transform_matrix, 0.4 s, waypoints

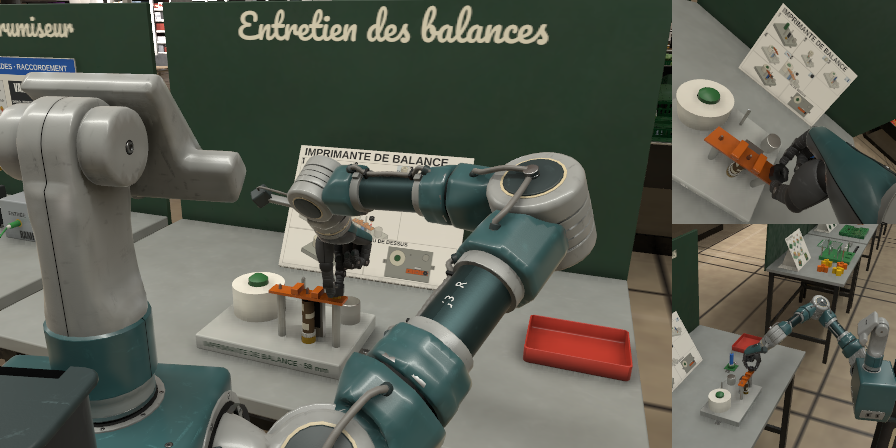R 582 -118 147, 0 0 -100, 97 -24 0, 13, tips 16 27 124, 16 66 125, 6 44 68, -10 40 60, -21 39 54. Base. Camera -319 -221 572, 94 11 -33, 11 -99 0
matrix: 0.242 0.970 0.001 0.582 0.970 -0.242 0.001 -0.118 0.001 0.001 -1.000 0.147; gripper: 0.013; thumb: 0.016 0.027 0.124; index: 0.016 0.066 0.125; middle: 0.006 0.044 0.068; ring: -0.010 0.040 0.060; little: -0.021 0.039 0.054
base: 0.000 0.000 0.000

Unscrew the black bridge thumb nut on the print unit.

matrix: -0.505 0.863 0.003 0.582 0.863 0.505 0.008 -0.118 0.006 0.007 -1.000 0.147; gripper: 0.000; thumb: 0.015 0.038 0.122; index: 0.017 0.055 0.123; middle: 0.006 0.044 0.065; ring: -0.010 0.041 0.057; little: -0.021 0.040 0.052
